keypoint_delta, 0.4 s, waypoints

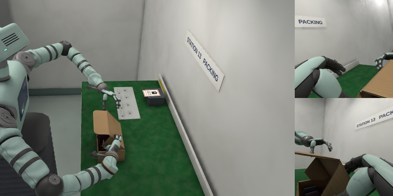R -82 974 917, -34 53 77, 63 -48 61, 61, tips 12 2 105, 18 77 105, 4 76 105. L -106 916 1119, 17 71 -68, -89 41 20, 69, tips 13 2 105, 18 -80 105, 4 -80 105. Base. Camera 1123, 6 59 80, 99 -11 0

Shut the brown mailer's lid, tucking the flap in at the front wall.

R500500499498502498503498503t500500500i500501500m500500500 L476428430538534565537547599t500500500i500500500m499500500 B500500500
